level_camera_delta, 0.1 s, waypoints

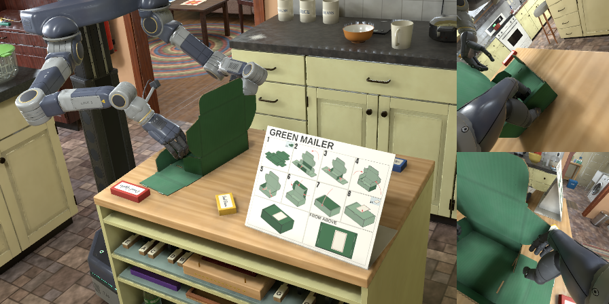R -228 768 1537, 20 92 33, 79 5 -62, 36, tips 15 21 124, 21 72 125, 4 73 125, -12 73 121, -27 75 109. L -83 851 1767, -5 100 -4, 84 6 54, 2, tips 18 -36 123, 22 -55 126, 4 -51 125, -12 -48 120, -28 -48 109. Base. Camera 885, -4 46 89, 100 9 0

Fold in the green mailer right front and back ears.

R500512500499500499501t500501500i500500500m500501500r500501500l500500500 L500519501501500500498t503460476i496526486m501511493r500502499l500500500 B500500500
